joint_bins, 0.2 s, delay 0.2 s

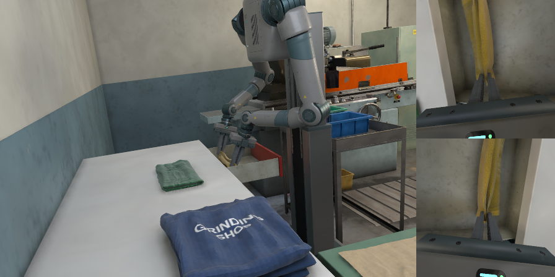R joints -37 36 -12 112 -159 43 -66, 253 -337 757, 37 16 -92, 93 -3 37, 10. L joints -14 5 -57 100 -23 -69 150, 252 -76 756, 37 -16 -92, -93 -3 -37, 11. Torso joints 941. Base. Camera 683 1445 1287, -20 -95 -23, -97 23 -11

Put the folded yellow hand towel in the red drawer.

127 126 127 125 125 129 128 13 126 127 128 123 127 130 129 14 128 128 128 128
